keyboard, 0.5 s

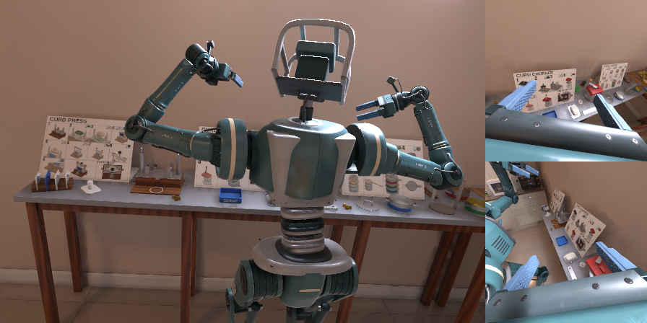R 472 236 1259, -86 42 28, 25 -12 96, 110. L -50 162 1265, 43 46 78, 89 -5 -46, 110. Base. Camera 690, 3 35 94, 100 -8 0

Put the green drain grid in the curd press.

B 9 -82 -2.5
